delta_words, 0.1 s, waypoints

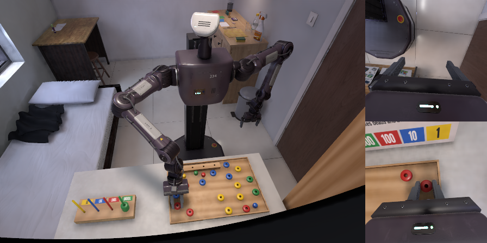R -37 908 347, 6 87 -50, -99 0 -11, 30. L 482 1053 990, -1 100 0, 99 0 12, 110. Base. Camera 1697, -1 71 70, 100 1 0

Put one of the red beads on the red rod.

R left 29 up 52 near 2 tipright 1 close 30 L right 0 B500500500
